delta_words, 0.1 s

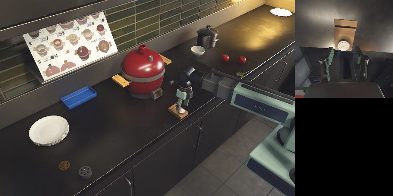R 197 964 1042, 0 100 0, 66 0 75, 60. Base. Camera 1028, 0 65 76, 100 0 0

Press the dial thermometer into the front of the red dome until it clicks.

R down 5 tipaway 0
